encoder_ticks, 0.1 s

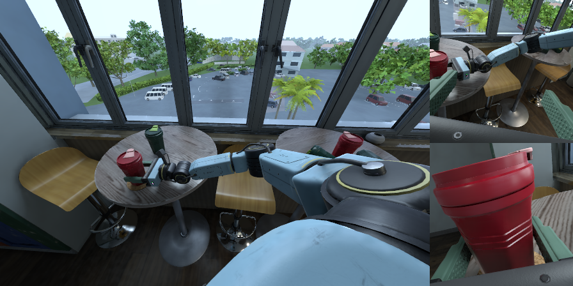R joints 51 35 -80 78 -117 -15 -1, 606 -77 1106, 71 70 -5, 70 -71 0, 71. L joints 19 34 9 131 -73 82 -28, 337 157 1339, 14 -96 -24, -99 -15 -1, 110. Torso joints 497. Camera 86 -58 1544, 60 -54 -59, -66 -75 0
2632,2446,1140,2935,716,1872,2032,71,2263,2429,2151,3541,1217,2985,1730,110,497

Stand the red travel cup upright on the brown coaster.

2632,2447,1141,2936,716,1872,2031,105,2263,2429,2151,3541,1217,2985,1730,110,497
